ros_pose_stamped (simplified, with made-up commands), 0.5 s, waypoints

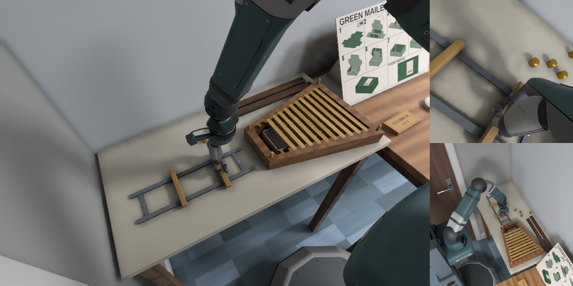R 472 203 15, -55 13 -83, 82 -13 -56, 0, tips 31 60 109, 20 42 63, 5 42 115. Base. Camera 142 357 594, 58 -25 -78, -49 -87 -9
pose: {position: {x: 0.4719, y: 0.2031, z: 0.0151}, orientation: {x: -0.731, y: -0.615, z: 0.178, w: 0.236}}
gripper: {position: 0.0000}
thumb: {thumb_x: 0.0312, thumb_y: 0.0597, thumb_z: 0.1092}
index: {index_x: 0.0203, index_y: 0.0423, index_z: 0.0635}
middle: {middle_x: 0.0050, middle_y: 0.0420, middle_z: 0.1147}
base: {forward: 0.0000, left: 0.0000, turn_left: 0.000}

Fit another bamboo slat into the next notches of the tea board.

pose: {position: {x: 0.4738, y: 0.1963, z: 0.0451}, orientation: {x: -0.729, y: -0.618, z: 0.182, w: 0.232}}
thumb: {thumb_x: 0.0278, thumb_y: 0.0600, thumb_z: 0.1097}
index: {index_x: 0.0203, index_y: 0.0423, index_z: 0.0636}
middle: {middle_x: 0.0050, middle_y: 0.0430, middle_z: 0.1147}
base: {forward: 0.0000, left: 0.0000, turn_left: 0.001}
